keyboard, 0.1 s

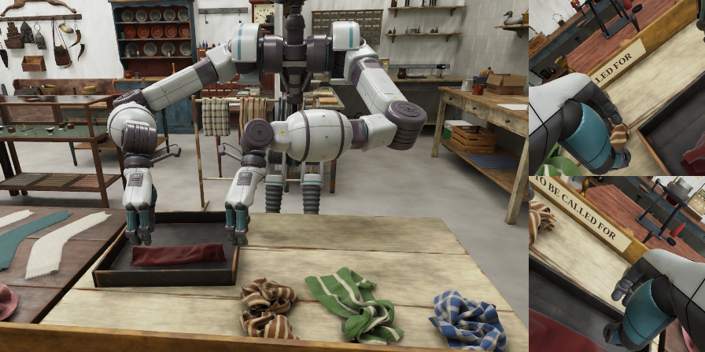R -316 469 812, 0 100 2, 3 2 -100, 40, tips 21 28 153, 30 88 155, 6 88 154. L -67 463 794, 1 100 0, 20 0 98, 41, tips 21 -27 153, 29 -89 155, 6 -88 155. Base. Camera 1402, -1 36 93, 100 2 0

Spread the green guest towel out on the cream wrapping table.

R> x1 L> x1 B 8 11 0.0
